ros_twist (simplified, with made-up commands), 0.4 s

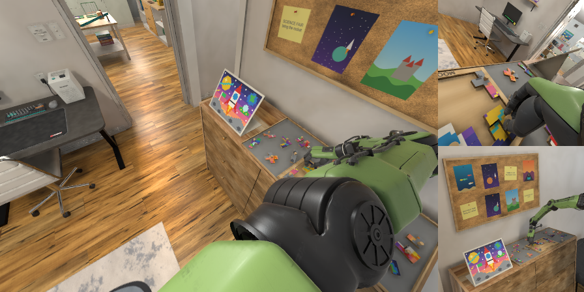R 135 -651 45, 3 1 -100, 94 34 3, 5, tips 15 37 124, 23 59 125, 7 55 125, -10 40 63. Base. Head -40 52. Camera 108 -49 714, 47 -39 -79, -64 -77 0

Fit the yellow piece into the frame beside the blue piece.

twist: {linear: {x: 0.000, y: -0.003, z: -0.016}, angular: {x: -0.08, y: -0.01, z: 0.02}}
gripper: {position: 0.001}
thumb: {thumb_x: 0.000, thumb_y: 0.000, thumb_z: 0.000}
index: {index_x: 0.000, index_y: 0.000, index_z: 0.000}
middle: {middle_x: 0.000, middle_y: 0.000, middle_z: 0.000}
ring: {ring_x: 0.000, ring_y: 0.000, ring_z: 0.000}
cmd_vel: {linear: {x: 0.000, y: 0.000}, angular: {z: 0.000}}
head: {pan: 0.00, tilt: 0.00}
